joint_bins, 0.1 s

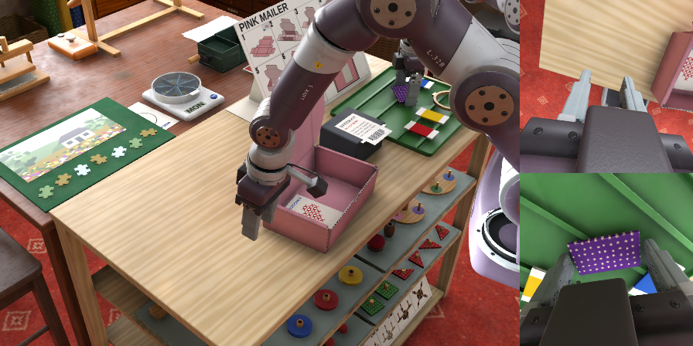R joints 40 75 5 57 0 43 -77, 470 -527 824, 0 0 -100, 60 -80 1, 94. L joints 11 37 3 113 5 20 -17, 465 257 965, 14 0 -99, -3 -100 0, 40. Torso joints 759. Base. Camera 64 900 1689, 41 -66 -63, -85 -52 0

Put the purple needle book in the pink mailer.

128 128 128 128 128 128 128 217 128 128 128 128 128 128 128 109 128 128 128 128
